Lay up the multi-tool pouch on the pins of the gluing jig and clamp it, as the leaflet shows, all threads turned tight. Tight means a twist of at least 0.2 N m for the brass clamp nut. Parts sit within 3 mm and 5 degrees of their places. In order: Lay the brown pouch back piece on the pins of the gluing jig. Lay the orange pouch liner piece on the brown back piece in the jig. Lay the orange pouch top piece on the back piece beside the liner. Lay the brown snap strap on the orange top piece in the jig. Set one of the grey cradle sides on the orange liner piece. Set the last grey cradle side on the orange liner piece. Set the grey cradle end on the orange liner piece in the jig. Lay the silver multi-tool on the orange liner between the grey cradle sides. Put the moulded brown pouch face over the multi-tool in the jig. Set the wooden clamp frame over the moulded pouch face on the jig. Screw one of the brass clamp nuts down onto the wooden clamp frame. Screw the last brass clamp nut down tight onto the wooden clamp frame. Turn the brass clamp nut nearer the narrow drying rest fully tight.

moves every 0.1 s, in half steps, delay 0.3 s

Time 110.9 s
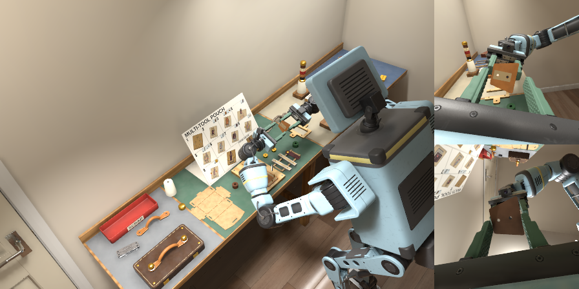C543 R552802595425499434562534429048e671807627 L546802590576499565562533429058e525832488

L513506512
L505504507
hold
L500500500
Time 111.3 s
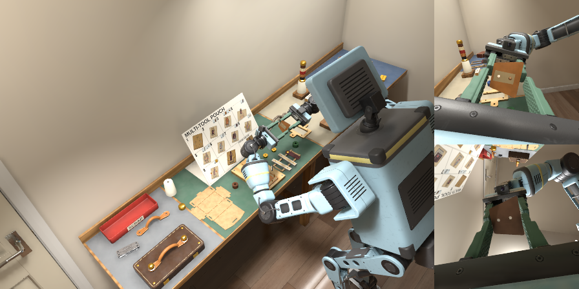C543 R552802595425499434562534429048e671807627 L550804595577498563561531427058e527833492

hold
L500500500500500500486
hold
hold
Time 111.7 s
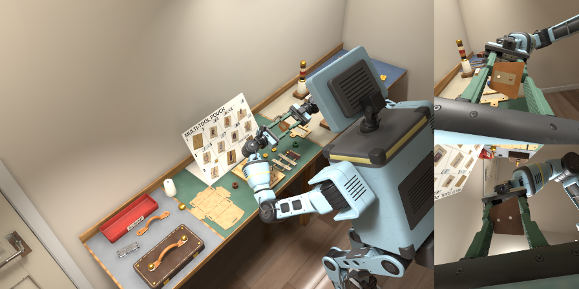C543 R552802595425499434562534429048e671807627 L551804596577499564561531427058e527833493

hold
L500500500500500500494
hold
hold
R500500500500500500512
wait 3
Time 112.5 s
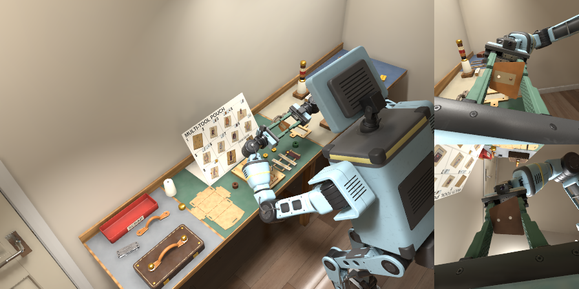C543 R552802595425499434562534429048e671807627 L550804596577498563561531427048e527833493

R507500507
R522500519
R540500533512500503500 L493500493
R554502547535498508500 L478502483
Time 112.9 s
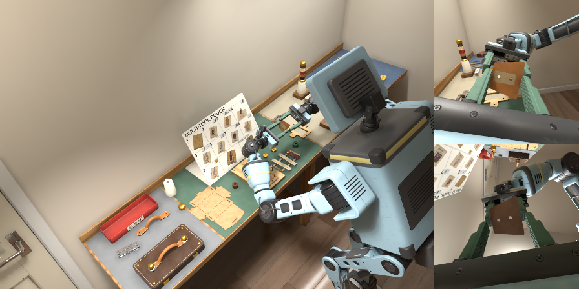C543 R553802596425499434562534429060e672807627 L550804596577498563561531427048e527833493

R558502548557496515500 L463508471491500505500
R551504541572492519500 L452518466476498515500
R546504534580486522500 L448526465465496524500
R546502534582482522500 L450530467460496527500
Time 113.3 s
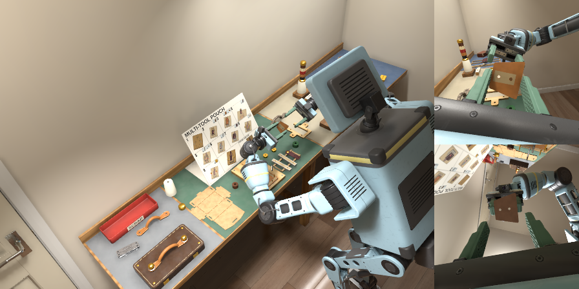C543 R563803605425510435559554440060e681802629 L546805592577501564560530426048e525832490

R546502534582478520500 L453532470458494527500
R548502534580472518500 L455532470456492529500
R548500532579466516500 L453534470458492529500
R548500532577462514500e516464504 L451536472458490529500
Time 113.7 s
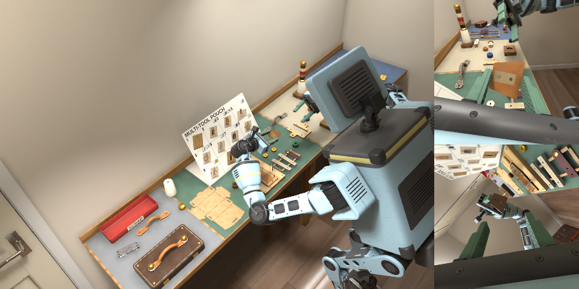C543 R573804612429537440551586492060e688794630 L536812585572533561558519421048e514821483

R548500532573458511500e514464504 L451536472460488529500
R550500533571452509500 L451532470460488531500
R550498533570448507500 L453532470462488531500
R550496533566444504500 L453532470462486531500
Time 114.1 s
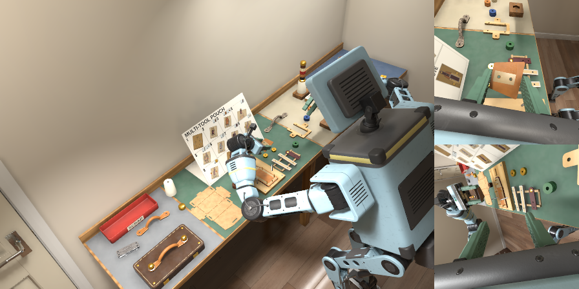C543 R583804619437559449537580547060e691789631 L527818580560561552560508421048e508813482

R550498533562440502500 L453540470464486530500
R550498535561438500500 L453548472468486528500
R552498537557436497500 L463550477477490521500
R556496537553434493500 L479544487489496511500
